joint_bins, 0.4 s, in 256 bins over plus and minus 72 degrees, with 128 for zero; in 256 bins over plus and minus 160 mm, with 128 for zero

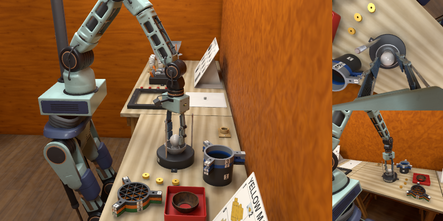R joints 19 35 -1 113 1 31 110, 452 -148 106, 0 0 -100, -76 65 0, 55. Torso joints 418. Base. Camera 505 -1315 718, -7 92 -39, 100 7 -1

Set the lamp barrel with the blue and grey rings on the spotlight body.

128 126 128 128 128 130 128 101 128 128 128 128
